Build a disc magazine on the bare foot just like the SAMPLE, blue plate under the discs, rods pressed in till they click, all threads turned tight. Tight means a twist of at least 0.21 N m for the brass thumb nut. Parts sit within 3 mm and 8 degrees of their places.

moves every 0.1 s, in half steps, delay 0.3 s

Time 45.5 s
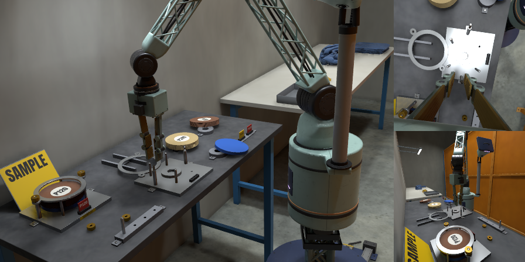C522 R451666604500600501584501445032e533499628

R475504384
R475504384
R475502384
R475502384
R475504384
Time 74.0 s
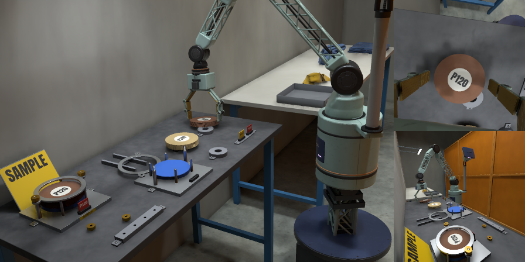C522 R499691758501599486581491442175e566512752

hold
hold
R500498500
R500480500
R500456498
R497436485500490502500
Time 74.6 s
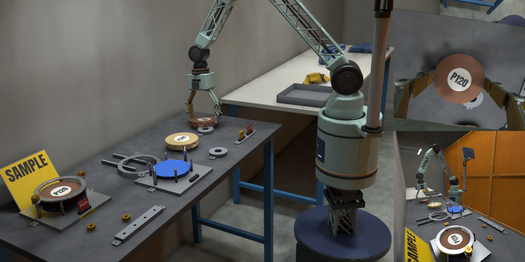C522 R499691758501599486581491442149e566512752

R491434467501480504500
R485450439502470502500
R479470420501464504500
R476486406501460504500
R475488402501460504500
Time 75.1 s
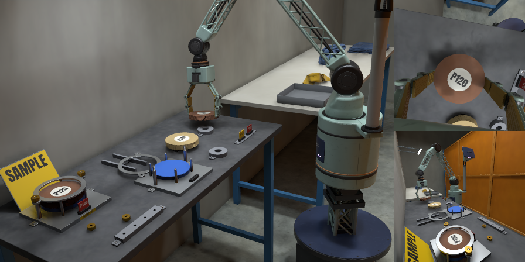C522 R499680755500599487585493447149e572506749

R473488400501462506500
R475488402499462506500
R475488402499462506500
R475488402499460504500
R475490400499460504500
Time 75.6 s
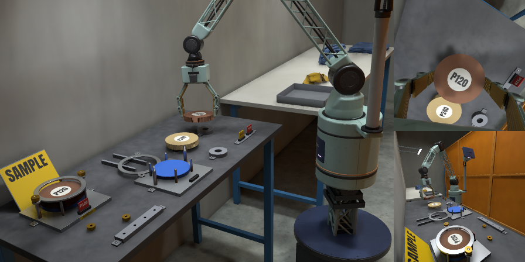C522 R493675732501600490598497479149e572504734

R473488400499462504500
R475488400499462504500
R475488400499462504500
R475488400499460506500
R473488400499460506500
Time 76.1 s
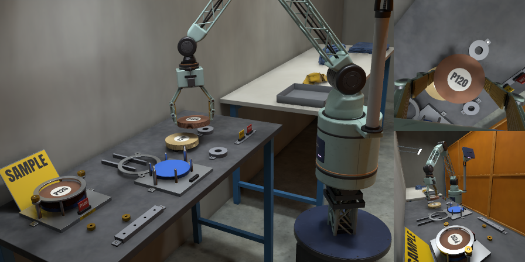C522 R486672706501600493599500514149e570506719

R475490402499462504500
R475490402501462504500
R475490402501462504500
R473488400499460504500
R473490400500460502500
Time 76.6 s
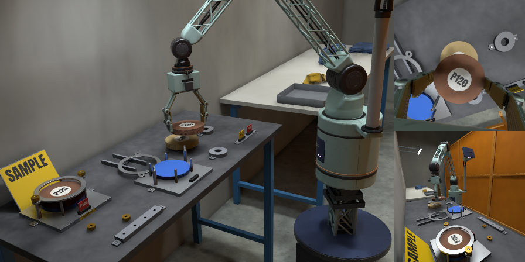C522 R480669681501600495588502548149e568509705

R475488400500462502500
R475488402499462504500
R475490400499460504500
R475490400500460502500
R475492402502462502500
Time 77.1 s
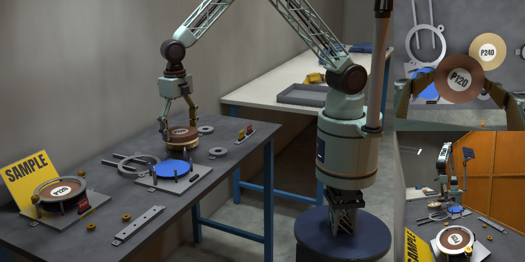C522 R473667655501600498565501576149e564516690

R475494408502462502500
R478502413499462504500
R484520435500468502500
R489536459498478502500
R493542484498488502500
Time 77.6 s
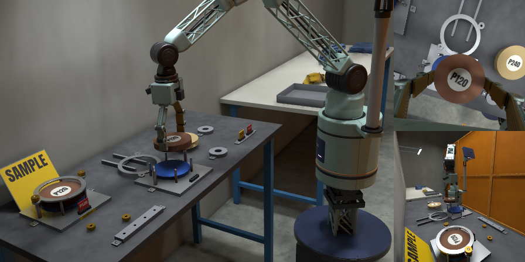C522 R467664630501600500535499594149e560525676

R499536496
R502518500
R502508502
hold
hold
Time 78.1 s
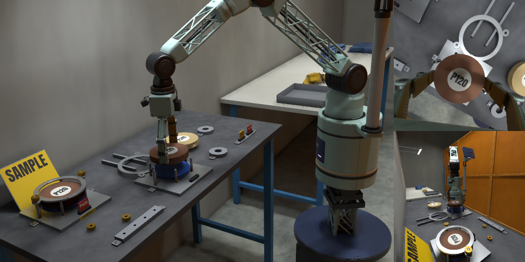C522 R464672620500600501517499599149e556532669

R500510500
R500520500
R500526500
R500522500
R500526500
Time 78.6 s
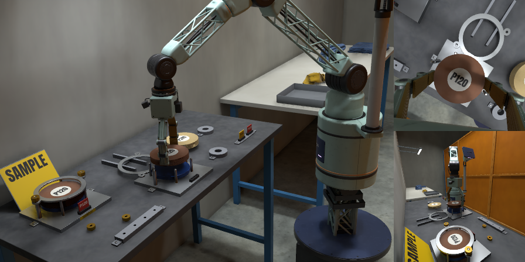C522 R464673621500600500518500598149e556532669

R500534500
R500532500
R500522500
R500510500
hold
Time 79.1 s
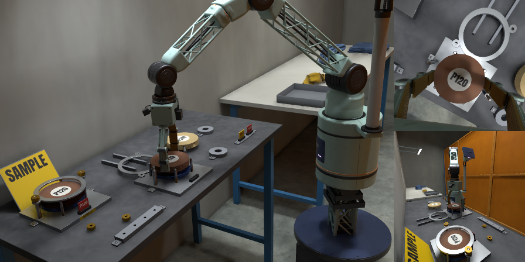C522 R464681621500600500518500598149e554535668

hold
R500506502498500500519
hold
hold
hold
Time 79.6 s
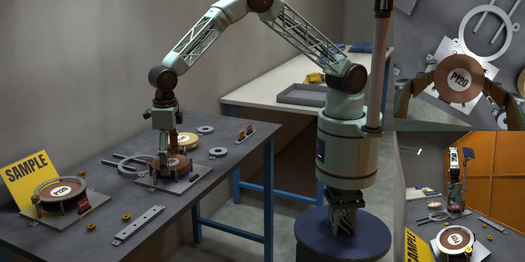C522 R464684621500600501518499598149e553537667

hold
hold
R500488498
R500466498
R502438500500502502500
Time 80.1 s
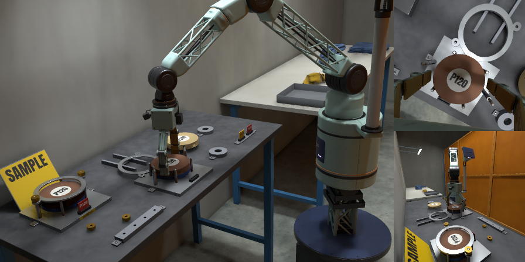C522 R464684621500600500518500598168e553537667

R502414502500504500500
R510412510500514500500
R523434526500526498500
R539460544500536498500
R547478554500540498500
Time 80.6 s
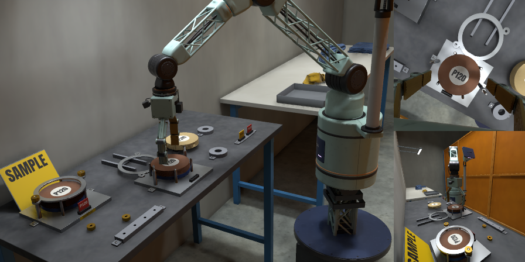C522 R465671621499600500520500598168e557531669

R554486561500540498500
R557492564500538498500
R559496566500538498500
R563498567501538496500
R562500571503540497500
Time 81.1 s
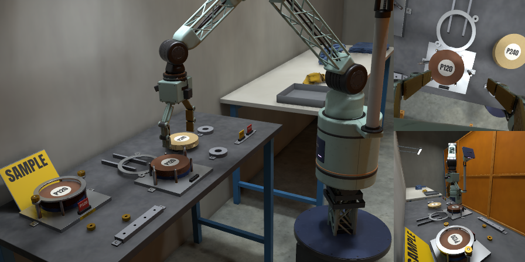C522 R476663633498600499550501586168e567518677

R562504571503540497500
R564504572503538497500
R567506574501538496500
R567506574501538496500
R565508574503538497500
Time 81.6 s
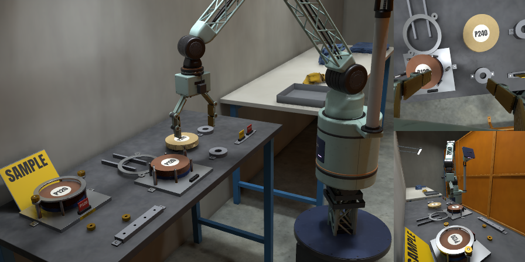C522 R492663651498600499577502563168e577507688

R565508574503538497500
R565508574503538497500
R567506574503538497500
R565508574503538497500
R567508574503538497500
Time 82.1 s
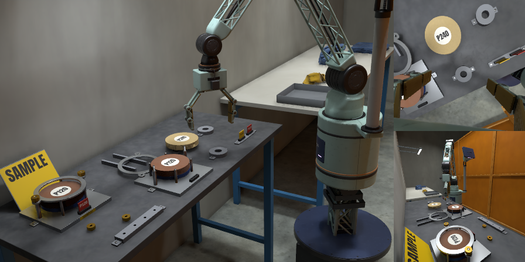C522 R509665670498600499594502533168e588498698

R567508574503540497500
R565506574503540497500
R565508574503538497500
R565508574503538497500
R565508574503538497500
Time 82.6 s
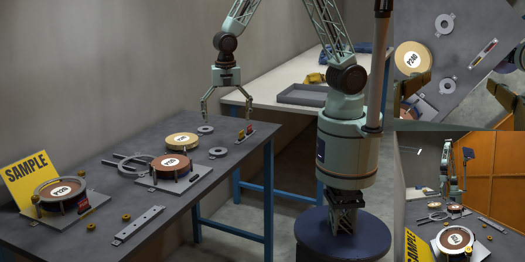C522 R526667689498600499600502498168e598491708

R567508574503538497500
R567508574503538497500
R560508569503536497500
R551512558503532497500
R534520538503524497500
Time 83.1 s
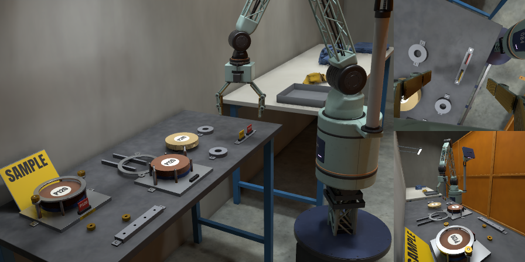C522 R543669708499600498593501464168e607486718

R518526518
R503524505
R498514500
hold
R500500500502500500500
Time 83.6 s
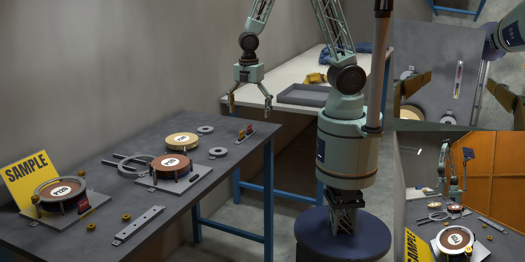C522 R553674718499600498583500445168e610485724

R500500500
hold
hold
R500506500500500500460
R500512500500500500460
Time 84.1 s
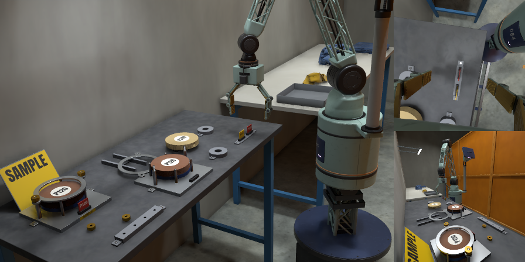C522 R553674718500600500584500445168e608485723

R500520500500500500460
R500524498500500500460
R498528498500500500460
R498528498500500500460
R500524500500500500460
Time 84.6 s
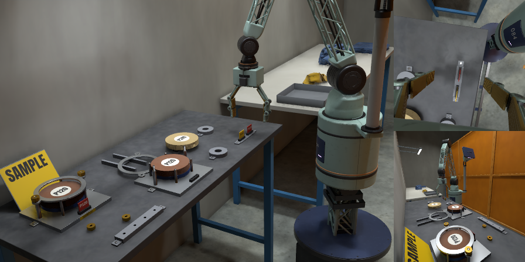C522 R553677718500600500584500445147e605486723

R500518500500500500460
R500514500500500500460
R500510500500500500460
R500504500500500500460
R500502500500500500473
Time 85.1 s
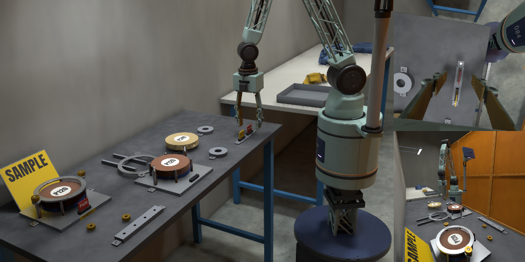C522 R552684718500600500584500445075e598490722

hold
R500500500
R500500500500500500474
hold
hold
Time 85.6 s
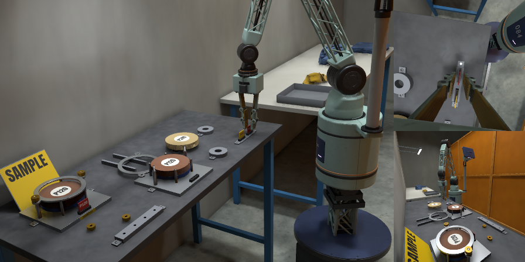C522 R552685718501600500584499445026e596491722

hold
R500496500
R500478500
R497458497
R488436479502500500500
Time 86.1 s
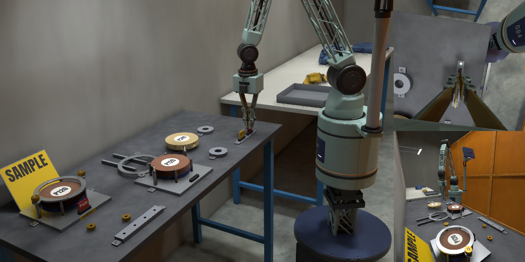C522 R552685718501600500584499445002e596491722

R475428457502500498500
R462438432503500497500
R451460417
R443482405501500496500
R444492403
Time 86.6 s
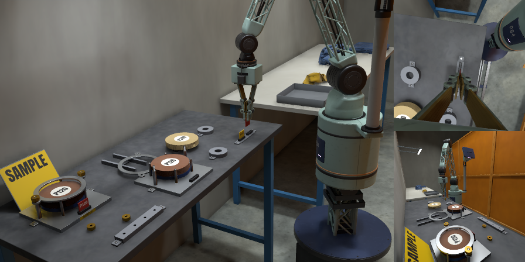C522 R549671712500600502584501445002e608485720

R442500401498500500500
R444504401
R442508401498500500500
R442508403
R442508403
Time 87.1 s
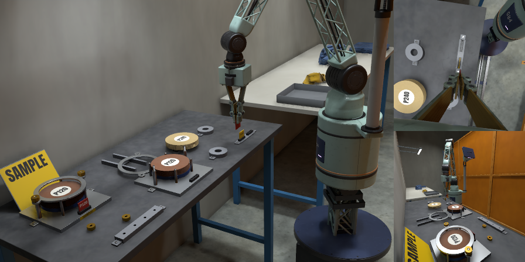C522 R535667689503600505583501445002e603489708

R444508401498498502500
R444510401
R444510401498500500500
R442510403
R442510401498500502500
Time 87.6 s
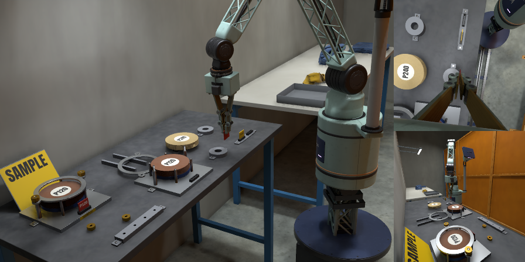C522 R521668664504600506584500445002e591497694

R444510403500500502500
R442508403500500502500
R442510403
R442510401498500502500
R444510403500500502500
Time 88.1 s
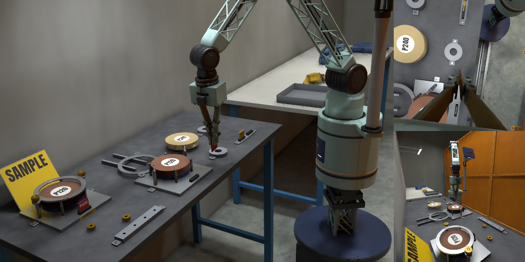C522 R506670639505600508583500445002e580507679

R443510405
R449516415500500502500
R460522432
R477530458498498502500
R489530483
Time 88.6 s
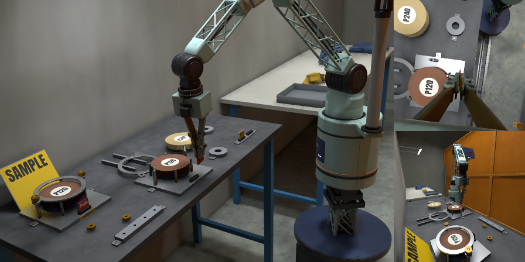C522 R492671615506599510583500445002e570522664

R497522497
hold
hold
hold
R500506500
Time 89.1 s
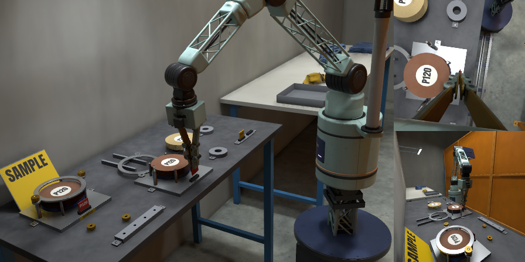C522 R487677607506599509584500446002e565531657

R500510500
R500510498
R498508498
R499504496
R499504494
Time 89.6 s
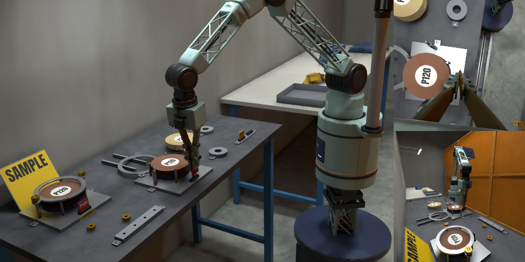C522 R487678608506599509584500446002e565531657

R500500492
R500502492
R500502492
R500502492
R497502493
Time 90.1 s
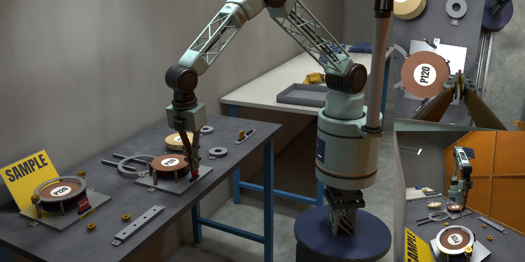C522 R487679606506599509584500446002e564532656

R495504497
hold
hold
hold
R497504497
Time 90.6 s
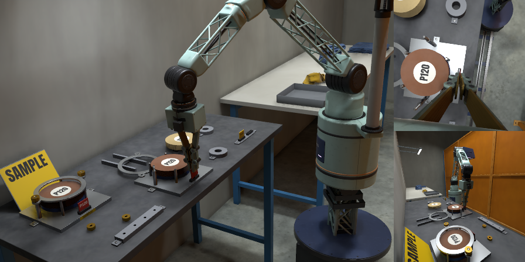C522 R487679605506599509584500446002e564533655

R495506495
R497508497495502503500
R500508502490502508500
R501510504486500509500
R502512502488500508500
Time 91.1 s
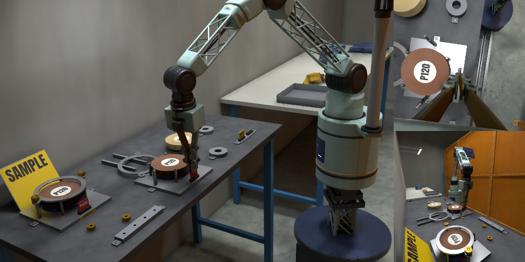C522 R486679604506599509584500446002e563534655

R501514504
R501516504
R501518504502500498500
R503520505
hold
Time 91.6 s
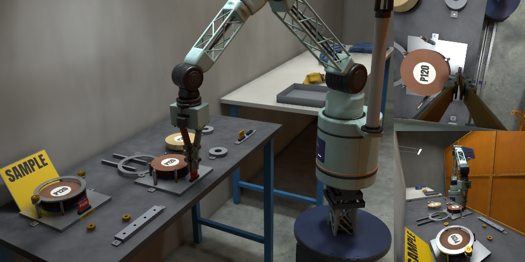C522 R487680605500600499584500445002e567527660

hold
R502510502
R500498502503500497500
R501494506510500494500
R502492509512500492500
R502494509514500493500
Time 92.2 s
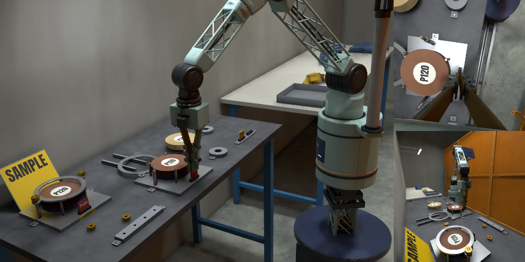C522 R487680606500600499584500445002e567527660

R502496509512500494500
R501500504
R500500502502500498500
hold
hold
